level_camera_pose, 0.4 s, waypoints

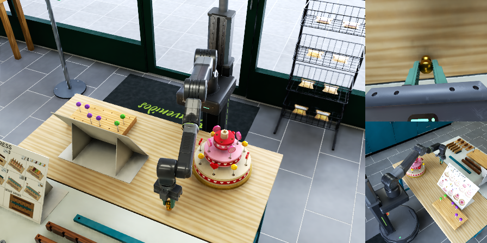R -69 1296 965, 1 100 0, 90 -1 -44, 26. Base. Camera 1346, -1 65 76, 100 1 0
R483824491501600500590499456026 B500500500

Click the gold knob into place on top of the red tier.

R502801511501600500590499456000
